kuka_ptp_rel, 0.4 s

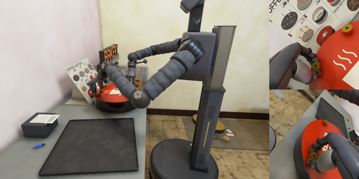R joints 73 35 -87 106 96 -55 -36, 425 -10 99, -1 1 -100, -17 99 1, 18, tips 16 30 124, 23 62 125, 7 65 125, -10 41 58, -21 40 53. L joints 43 33 -39 97 35 -77 27, 615 185 98, 1 0 -100, -98 19 -1, 19, tips 15 -29 124, 23 -64 125, 6 -62 124, -9 -41 58, -21 -40 53. Torso joints 651. Base. Camera 135 1036 504, 24 -90 -37, -97 -26 0

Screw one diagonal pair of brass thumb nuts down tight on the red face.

R: PTP_REL {A1 -3.07, A2 2.89, A3 -0.01, A4 13.27, A5 -37.51, A6 -0.14, A7 57.62}
R: GRIP(3.5)
R: SET_index({index_x -0.1, index_y -1.0, index_z -0.4})
R: SET_ring({ring_x 0.1, ring_y 0.8, ring_z -1.5})
R: SET_little({little_x -0.4, little_y 1.0, little_z -1.0})
L: PTP_REL {A1 4.56, A2 2.21, A3 -0.74, A4 -10.82, A5 28.10, A6 5.56, A7 -41.83}
L: GRIP(4.4)
L: SET_thumb({thumb_x -1.3, thumb_y 4.4, thumb_z 1.8})
L: SET_index({index_x 0.9, index_y -1.8, index_z 1.0})
L: SET_middle({middle_x 0.2, middle_y -1.7, middle_z 1.7})
L: SET_ring({ring_x -0.4, ring_y -0.8, ring_z -1.0})
L: SET_little({little_x -0.5, little_y -1.6, little_z -1.7})
